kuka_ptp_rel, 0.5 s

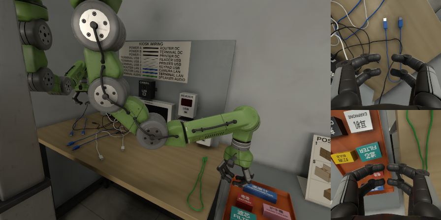R joints 57 6 29 70 134 131 -4, 339 -574 922, 5 0 -100, 17 99 0, 3, tips 19 -9 131, 18 10 130, -18 9 131, -18 -9 130. L joints 34 -2 63 51 108 164 27, 439 432 1021, -8 -8 -99, -70 71 0, 20, tips 18 18 131, 18 -18 130, -18 -18 130, -18 18 130. Torso joints 823. Base. Camera -247 -581 1336, 85 46 -28, 49 -87 6

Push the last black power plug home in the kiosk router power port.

R: GRIP(2.6)
L: PTP_REL {A1 5.35, A2 13.21, A3 -41.62, A4 23.76, A5 18.73, A6 -8.50, A7 46.98}
L: GRIP(20.5)
